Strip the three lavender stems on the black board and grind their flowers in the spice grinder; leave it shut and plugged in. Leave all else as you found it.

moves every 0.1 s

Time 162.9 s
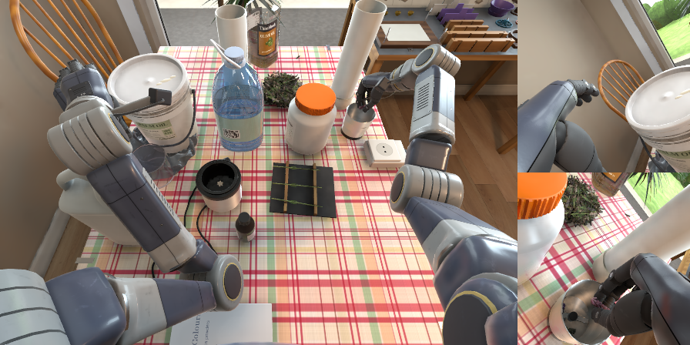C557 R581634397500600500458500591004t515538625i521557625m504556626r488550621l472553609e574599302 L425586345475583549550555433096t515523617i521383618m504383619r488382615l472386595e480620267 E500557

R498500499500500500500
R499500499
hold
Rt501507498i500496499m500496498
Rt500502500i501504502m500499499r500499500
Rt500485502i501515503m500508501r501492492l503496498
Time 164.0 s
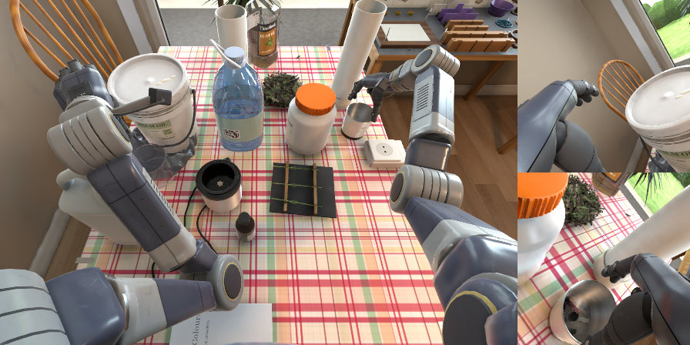C557 R581635397500600500458500591096t515491624i524603625m506604626r491538570l480537565e574599302 L425586346475583549550555433096t515523617i521383618m504383619r488382615l472386595e480620267 E500557

hold
Rr500500499l500500499
Rr500501499l500500499
Rl500500499
Rr500501499
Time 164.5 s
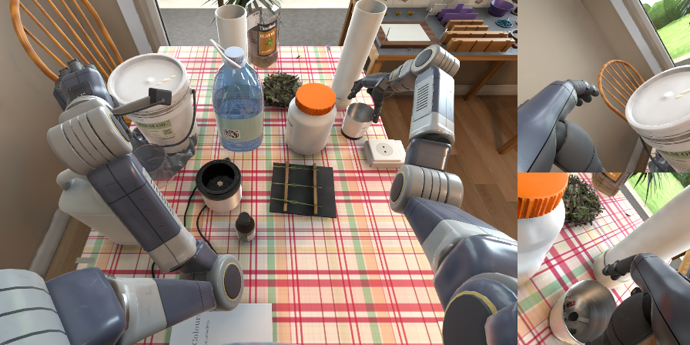C557 R581635397500600500458500591096t515488623i524604625m506607625r490539568l479538562e574599302 L425586346475583549550555433096t515523617i521383618m504383619r488382615l472386595e480620267 E500557

Rr500501499l500501499
hold
Rr500501499
Rl500501499
hold
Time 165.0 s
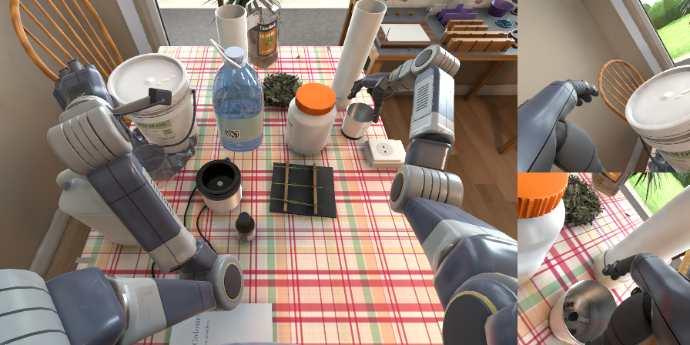C557 R581635397500600500458500591096t515488623i524604625m506607625r490540567l479539560e574599302 L425586346475583549550555433096t515523617i521383618m504383619r488382615l472386595e480620267 E500557

Rl500500499
hold
hold
R499502499
R499507499
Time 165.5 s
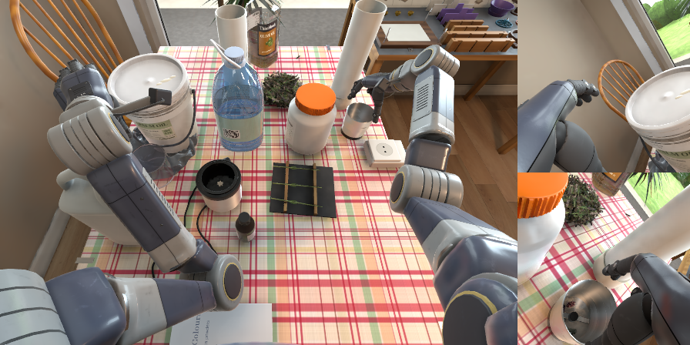C557 R581635397500600500458500591096t515488623i524604625m506607625r490540566l479539559e574599302 L425586346475583549550555433096t515523617i521383618m504383619r488382615l472386595e480620267 E500557

R498513498
R498516498
R499514499
R499509499
R499504498
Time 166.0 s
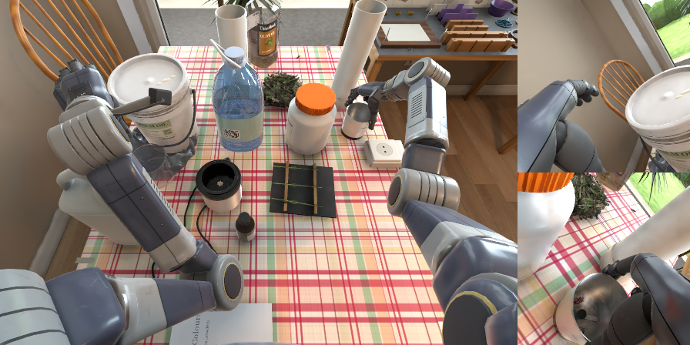C557 R581643397500600500458500591096t515488623i523604625m506607625r490540566l479539559e574601301 L425586346475583549550555433096t515523617i521383618m504383619r488382615l472386595e480620267 E500557

hold
hold
Rt500510502i500496501m500496500
Rt500511502i500495501m500495500
Ri500501500m500495500
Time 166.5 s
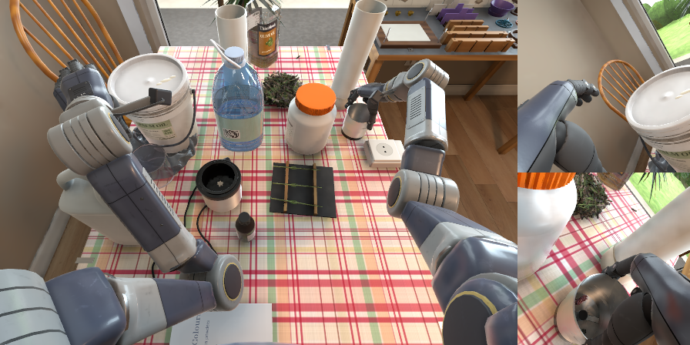C557 R580643397500600500458500591093t515494624i523600626m506603625r490540566l479539559e574601301 L425586346475583549550555433096t515523617i521383618m504383619r488382615l472386595e480620267 E500557

Rt500501500m500495500
Rm500495500
Rm500495500
Rm500495500
Rm500495500
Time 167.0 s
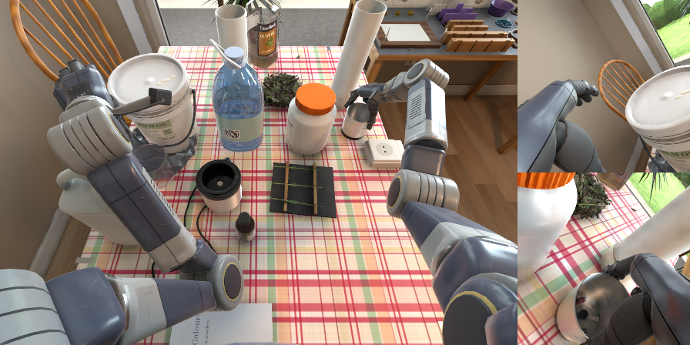C557 R581643397500600500458500591090t515494624i523603625m506596625r490540566l479539559e574601301 L425586346475583549550555433096t515523617i521383618m504383619r488382615l472386595e480620267 E500557

Rm500495500
Rt500507501i500499500m500498500r500500499
Rt500516502i500495501m500495500r500500497l500501498
Rt500524502i500492502m500491500l501500497
Rt500523502m500490500r500500497l501500497
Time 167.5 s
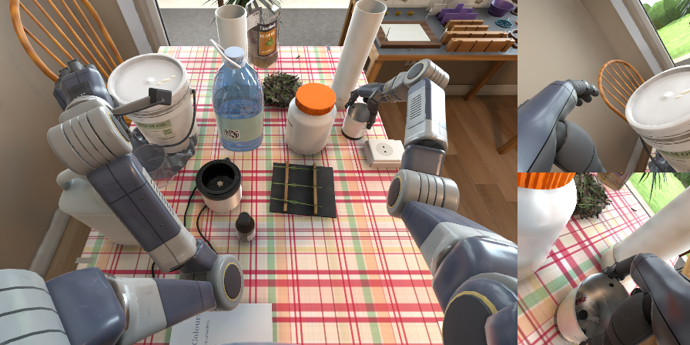C557 R581643397500600500458500591086t515496624i523600626m506594625r490540565l479539558e574601301 L425586346475583549550555433096t515523617i521383618m504383619r488382615l472386595e480620267 E500557

Rr500500497l501501498
Rt501522501m500490499r500500497l500500498
Rr500500497l500500498
hold
R499498499r500500497l500501498
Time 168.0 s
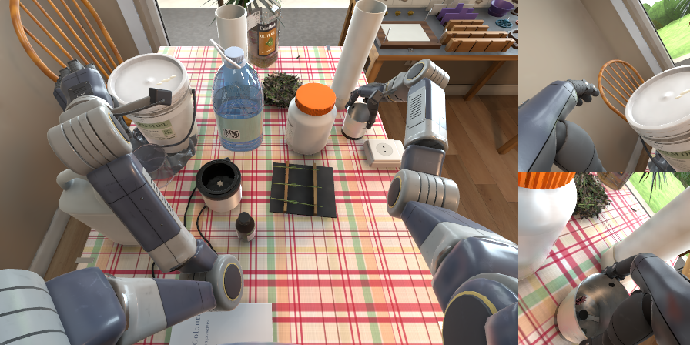C557 R581643397500600500458500591085t515497624i524600626m506593625r491540560l479540554e574601301 L425586346475583549550555433096t515523617i521383618m504383619r488382615l472386595e480620267 E500557

R499494498
R499489495500499500500
R497481488500498500500r499501498l500501498
R495474480500498500500
R492469472501497501500
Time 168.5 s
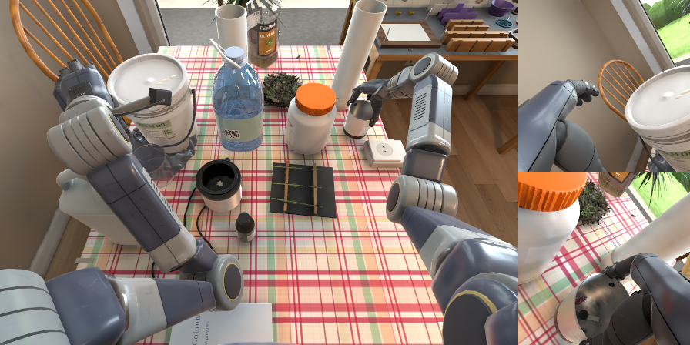C558 R579636392500600500456500590085t515497624i524600626m506593625r490541557l478541551e574604298 L425586345475583549550555432096t515523617i521383618m504383619r488382615l472386595e479620267 E500557

R488467465501496501500t502521501i499494501r500502499e502516484
R483468462502496501500
R479470462504495500500
R475471462505495499500
R473471463505495499500
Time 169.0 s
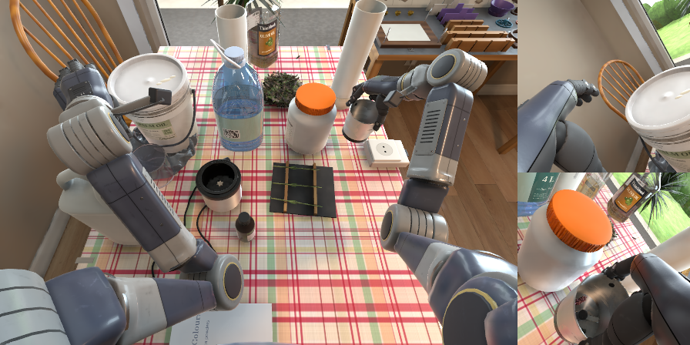C557 R570619373500600508449493586085t516497624i523600626m506593625r490543556l478541551e572614288 L425586346475583549550555432096t515523617i521383618m504383619r488382615l472386595e480620267 E500557

R471472464506495499500
R469474465506495499500
R465479469504494500500
R461485473502493500500
R457492478499493499500
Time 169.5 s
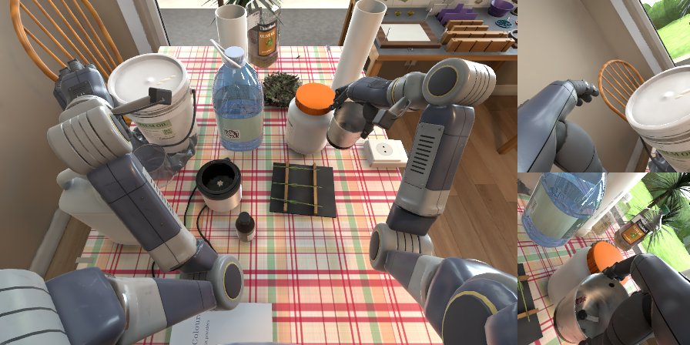C557 R552607356500599517440486579085t516497624i523600626m506593625r490543556l478541551e567620282 L425586346475583549550555433096t515523617i521383618m504383619r488382615l472386595e480620268 E500557

R453498483497493499500
R450501486497492500500
R450503486497492500500
R450503485497493500500
R450503485497492500500
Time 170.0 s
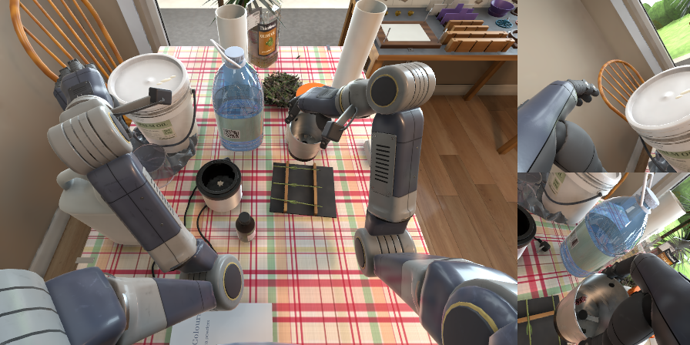C557 R525608347499599512430491570085t516497624i523600626m506593625r490543556l478541551e560621282 L425586346475583549550555433096t515523617i521383618m504383619r488382615l472386595e480620267 E500557

R450503486497492500500t500522502
R450502487497493499500
R450502486497493499500
R450503486497492500500
R450503486497492500500
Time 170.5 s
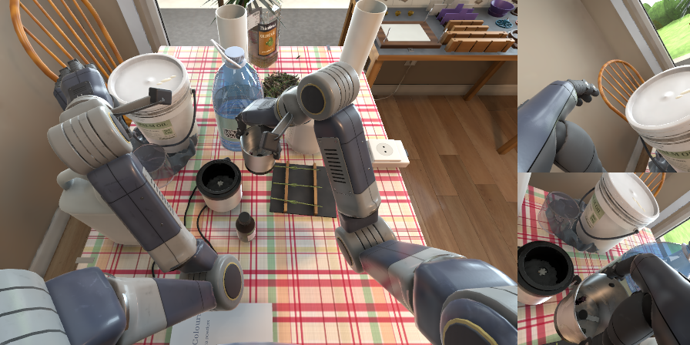C557 R500610340500600506421496561085t515497625i523600626m506593625r490543556l478541551e551619286 L425586346475583549550555433096t515523617i521383618m504383619r488382615l472386595e480620267 E500557

R451503486497493500500
R457502488498494500500
R465501490498494500500
R476501492
R485500495499498501500
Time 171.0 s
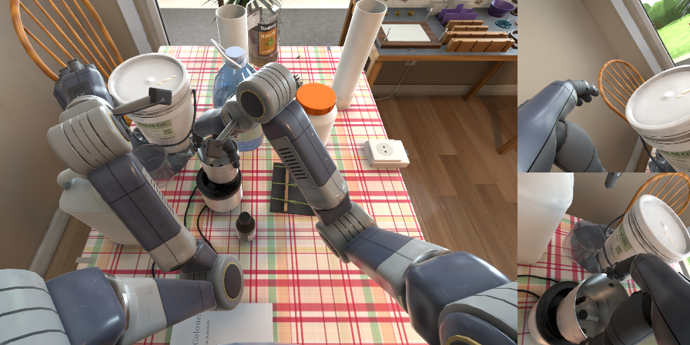C557 R476612333500600500414500550085t515497625i523600626m506593625r490543556l478541551e543615290 L425587346475583549550555433096t515523617i521383618m504383619r488382615l472386595e480620267 E500557

R494499497
hold
R501499499
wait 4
R501499499
hold
hold
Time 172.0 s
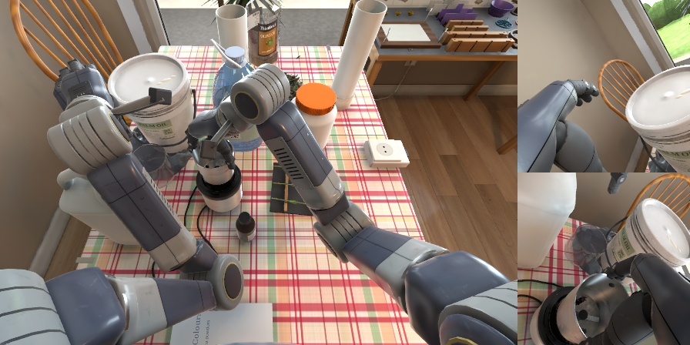C557 R474612333500600500413500550085t515497625i523600626m506593625r490543556l478541551e542615290 L425586346475583549550555433096t515523617i521383618m504383619r488382615l472386595e480620267 E500557

hold
R499503499
R498509498
R498515498
R499520498
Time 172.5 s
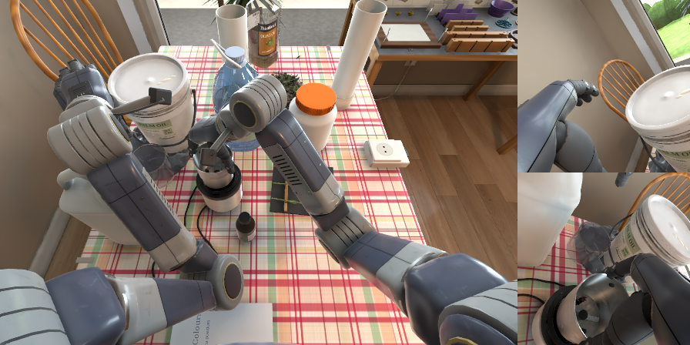C557 R474616333500600500413500549085t515497625i523600626m506593625r490543556l478541551e543616288 L425586346475583549550555433096t515523617i521383618m504383619r488382615l472386595e480620267 E500557

R500519499
R500515499
R500509499
R501505499t500516501i499496501m500493500
Rt500505501i500499500m500498500
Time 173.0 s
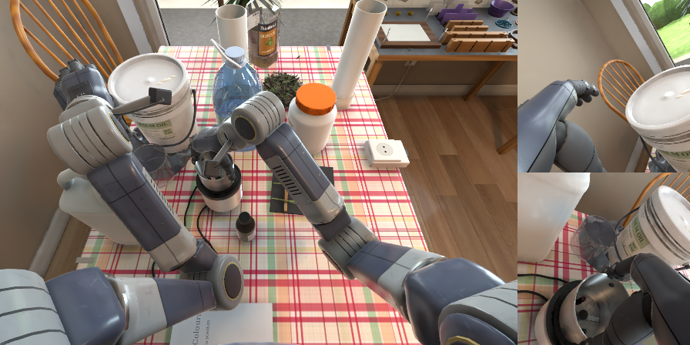C557 R473623333499600500413500550085t515497624i523600626m506593625r490543556l478541551e544619284 L425586346475583549550555433096t515523617i521383618m504383619r488382615l472386595e480620267 E500557

Rt500499500i500501500m500501500
R500500499t500498500i500502499m500502500
Rt500498500m500503500
Rt500498500m500504500
Rt500499500
hold
Ri500503499
Rt501501500i500504499
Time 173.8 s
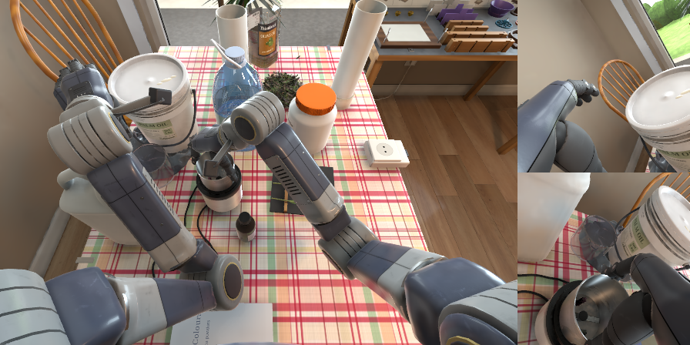C557 R473623333500600500413500550094t515490624i523600626m506598625r490543556l478541551e544619284 L425586346475583549550555433096t515523617i521383618m504383619r488382615l472386595e480620268 E500557

hold
hold
Ri501500500
Ri500499500
Ri500497501
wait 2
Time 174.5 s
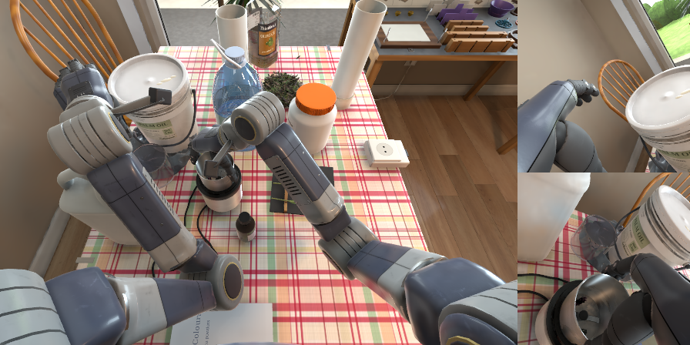C557 R473624333500600500413500550094t516491624i524601626m506598625r490543556l478541551e544620284 L425586346475583549550555433096t515523617i521383618m504383619r488382615l472386595e480620268 E500557

hold
Ri500499500
hold
hold
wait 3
R500498499
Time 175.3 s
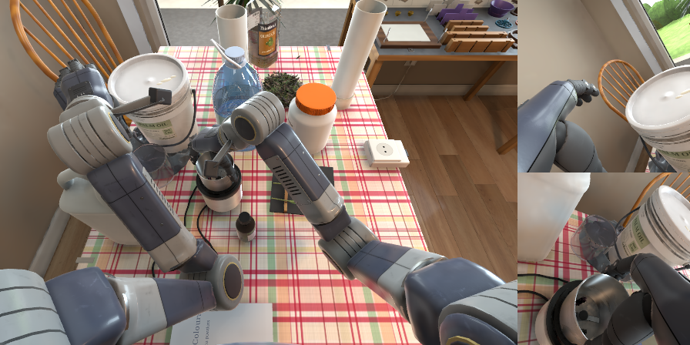C557 R473623333500600500413500550093t516491624i523599626m506598625r490543556l478541551e544620284 L425586346475583549550555433096t515523617i521383618m504383619r488382615l472386595e480620268 E500557

R500491499
R501483499
R501480499t499499500i500502500m500506500r500500503l500500502
R500482499i500503499r500499504l500499503
R500488499i500503499m500504500r500498507l501498506
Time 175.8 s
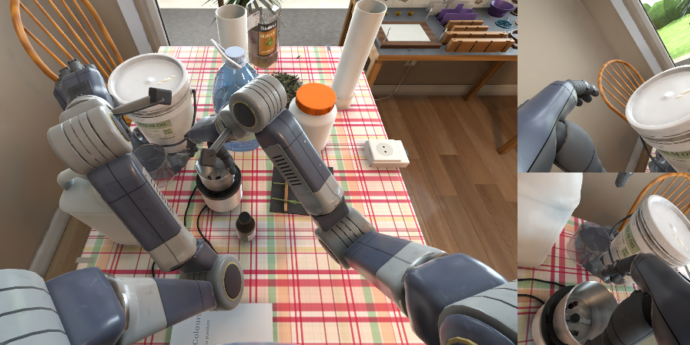C557 R473615333500600500413500549096t515490624i523602625m506604625r490542559l478541554e542616288 L425586346475583549550555433096t515523617i521383618m504383619r488382615l472386595e480620268 E500557

hold
Rr500500503l500500503
Ri500501500r500500502l500500502
Rr500500502
Rt500499500i499500500m499493500
Ri496501500m498474495
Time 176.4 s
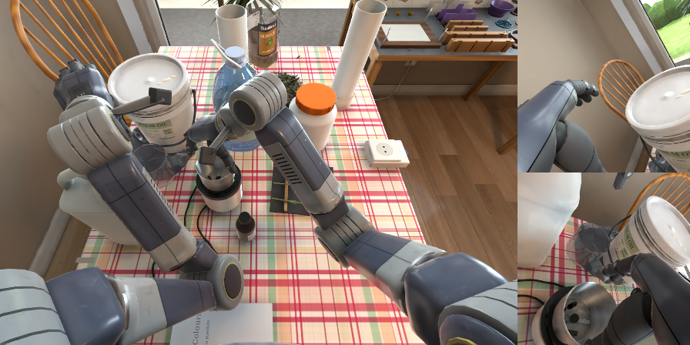C557 R473615333500600500413500550096t515490624i523604625m506602625r490541565l479539559e542616288 L425586346475583549550555433096t515523617i521383618m504383619r488382615l472386595e480620268 E500557

Rt500498500i493502499m499451476
Ri493502499m501451455r500500501l500500501
Rm501471461
hold
Rm500498493
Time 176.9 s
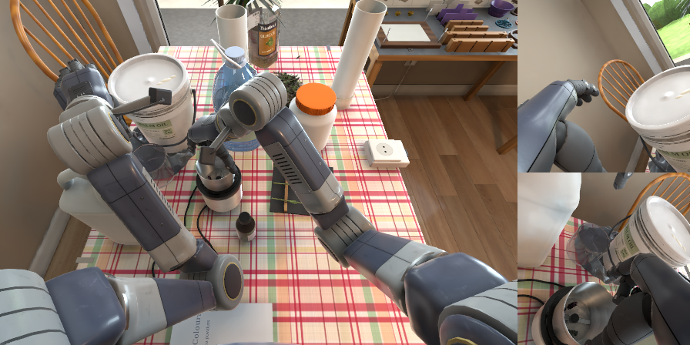C557 R473615333500600500413500550072t515488623i515605624m506544580r490541566l478539560e542616288 L425586346475583549550555433096t515523617i521383618m504383619r488382615l472386595e480620268 E500557

Rm500499495
R500499500501499500500t500508501i500496501
R500498504501498500500t500516501i500488501
R501498511502496500500i500488501
R500498523503492500500t500512500i500491499
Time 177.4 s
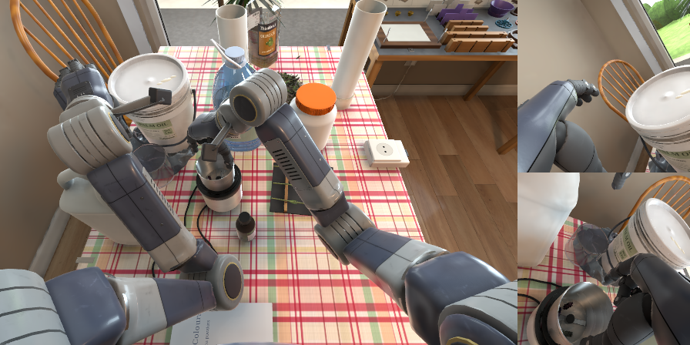C557 R473614335500600502411499547051t515502624i515593626m506543575r490541566l478539560e542615290 L425586346475583549550555433096t515523617i521383618m504383619r488382615l472386595e480620268 E500557

R498498532504489499500t500513500i500490500
R495502539506486498500t500513500i500488500
R493509541507484497500t500506500i500488500
R495520534508484497500t500503500i500496500
R498531524508484498500t500502500i500496500
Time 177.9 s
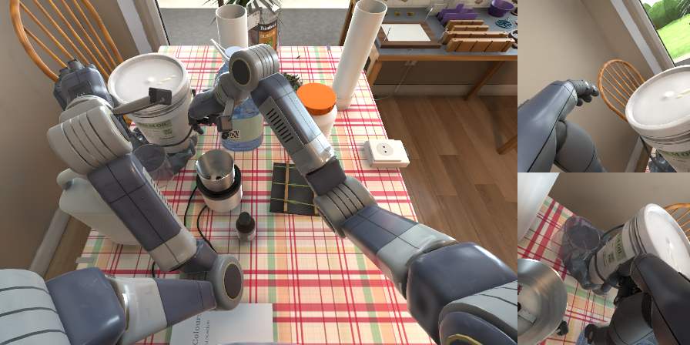C557 R471617354502599511403500524031t515516624i515578626m506543575r490541566l478539560e541606299 L425586346475583549550555433096t515523617i521383618m504383619r488382615l472386595e480620267 E500557

R503541512508484499500i500498500
R508548504507484500500t500503499i500494499m500500499
R509547500507485501500t501501500i500499500
R508540499506488501500
R506528498504491500500t500499500
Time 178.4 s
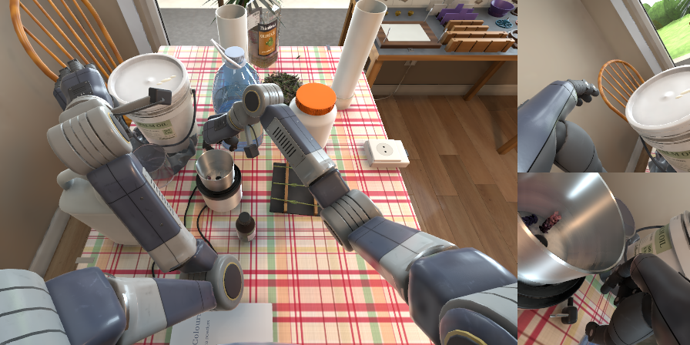C557 R474643360498597525400499493026t515518624i515575625m506543574r490541566l478539560e545612294 L425586346475583549550555433096t515523617i521383618m504383619r488382615l472386595e480620267 E500557

R504517498502495500500
R502507498501498500500
R501501499
hold
hold
R500504500t500501501i500499500
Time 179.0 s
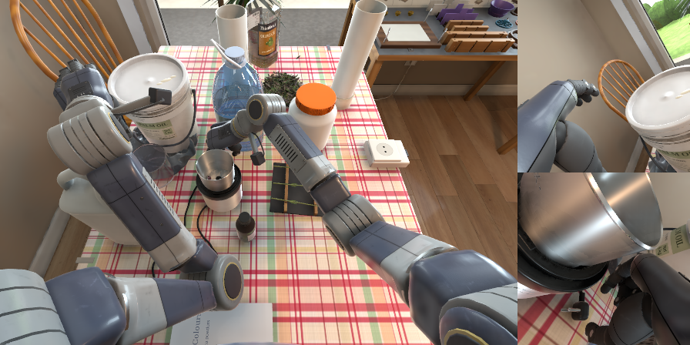C557 R475647360497596527401500488027t515518624i515575626m506543574r490541566l478539560e546613293 L425586346475583549550555433096t515523617i521383618m504383619r488382615l472386595e480620267 E500557

R500509501
R499514502500501500500t500501500
R499517502
R500516502
R500513501
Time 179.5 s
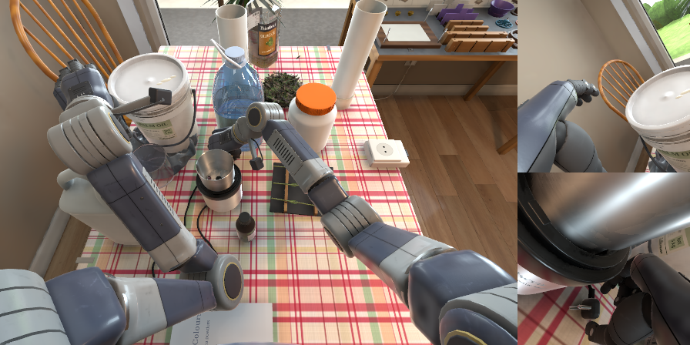C557 R474655362497596526401500489026t515519624i515575626m506543574r490541566l478539560e545614292 L425586346475583549550555433096t515523617i521383618m504383619r488382615l472386595e480620267 E500557

R500508500
R500504499
hold
hold
Rt500504500i500495500
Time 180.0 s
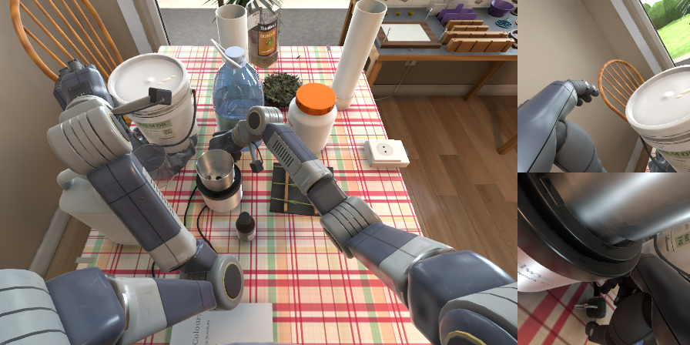C557 R474658362497596527401500489026t515519624i515575626m506543574r490541566l478539560e545614292 L425586346475583549550555433096t515523617i521383618m504383619r488382615l472386595e480620267 E500557

hold
Rt500504500i500494500
Rt500504500i500494500
Rt500504500i500494500
Rt499500500i500498499
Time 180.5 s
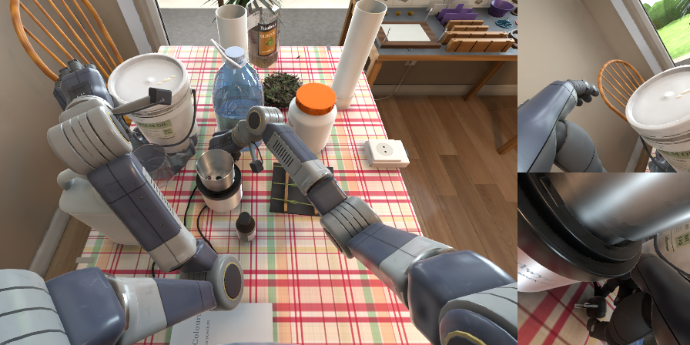C557 R474658362497596527401500489018t515523625i515568626m506543574r490541566l478539560e545614292 L425586346475583549550555433096t515523617i521383618m504383619r488382615l472386595e480620267 E500557

Rt500506499i500493498r500500499l501500499
Rt501513497i501487496m500500497r500500497l501500497
Rt502518495i502483495
Rm500500497r500500497l501500497
Ri503483495m500500497r500500497
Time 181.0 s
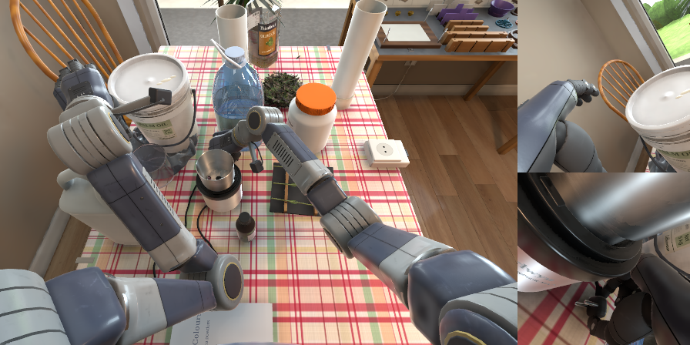C557 R474658362497596527401500489014t516526624i515566625m506543570r490541562l479539556e545614292 L425586346475583549550555433096t515523617i521383618m504383619r488382615l472386595e480620267 E500557

R500494499t500515496m500500497l500500498
R501489498m500500497r500500497l500500498
R501482497m500500497l500500498
R501478495500501500500m500500497r500501497l500501498
R501480496
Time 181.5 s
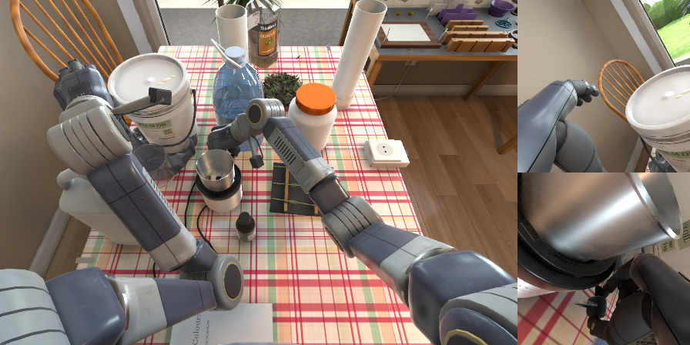C557 R474651361497596527401500489014t516526624i516566625m506543566r490541559l479540553e546614292 L425586346475583549550555433096t515523617i521383618m504383619r488382615l472386595e480620267 E500557

R500487497500500500500m500501498r499501498l500501498
R500493499
hold
Rm500501498r500501499l500501499
R500499499
hold
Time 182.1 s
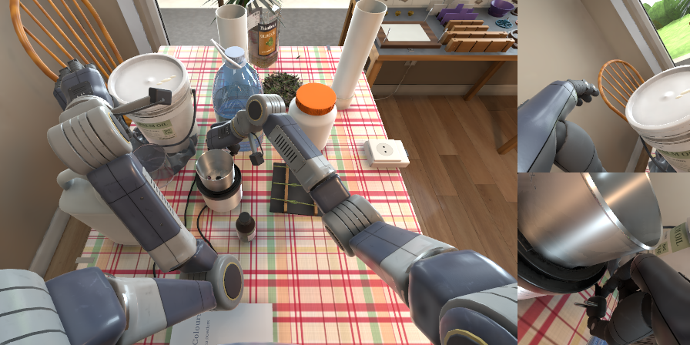C557 R474647360497596527401500489015t516526624i516566625m506545562r490542556l478542551e546613292 L425586346475583549550555433096t515523617i521383618m504383619r488382615l472386595e480620267 E500557

hold
hold
R500499499
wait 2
R500493499
R502487499501501501500
R507481498501503502500
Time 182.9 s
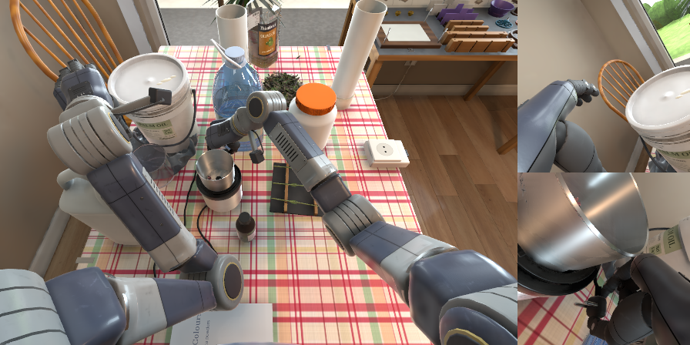C557 R475644360496596527400499491015t516526624i516566625m506545562r490542556l478542551e546613293 L425586346475583549550555433096t515523617i521383618m504383619r488382615l472386595e480620267 E500557

R514478496501505501500
R525479494502507501500
R535482492502509500500
R543488491502512499500
R548493490502513499500
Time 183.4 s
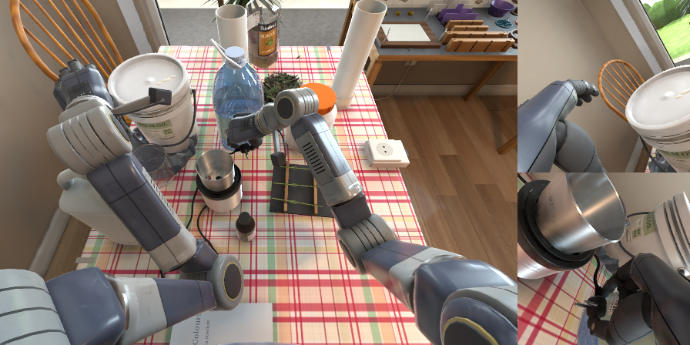C557 R493634357501595532400498508015t516526624i516566625m506545562r490542556l478542551e553619285 L425586346475583549550555432096t515523617i521383618m504383619r488382615l472386595e480620267 E500557

R550495489502513499500
R550496489502514498500
R550497490501514498500
R550498491501513499500
R550502493500512499500
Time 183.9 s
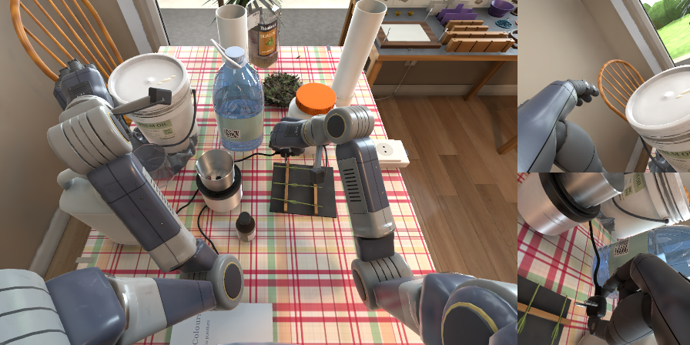C557 R521633352510594533406499533015t516526624i516566625m506545562r490542556l478542551e559626270 L425586346475583549550555432096t515523617i521383618m504383619r488382615l472386595e480620268 E500557

R550507495499511499500
R550511498499510500500
R550513499498510501500
R549515499497509501500
R549515499498509501500
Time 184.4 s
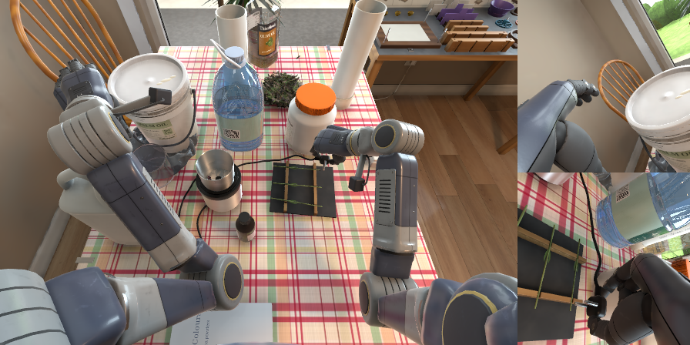C557 R549640351515595527414499550015t516526624i516566625m506545562r490542556l478542551e561629262 L425586346475583549550555432096t515523617i521383618m504383619r488382615l472386595e480620268 E500557

R549515499498509501500
R548515499498509501500
R548515499498509501500
R548515499498510501500
R543513500498509500500
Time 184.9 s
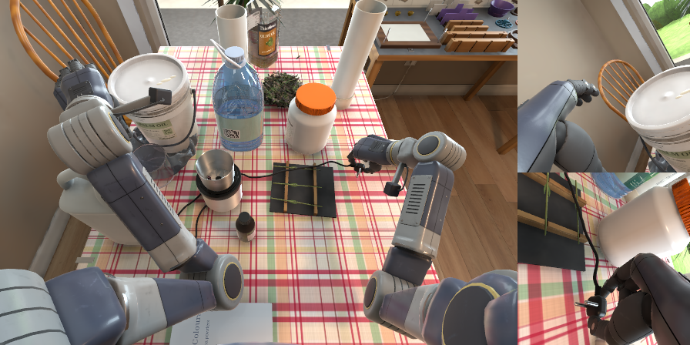C557 R576649351516597520424499565015t516526624i516566625m506545562r490542556l478542551e564629261 L425586346475583549550555432096t515523617i521383618m504383619r488382615l472386595e480620268 E500557

R534510500498507500500
R515508500499504500500
R497509500500502500500
R488511500
R487512500500501500500
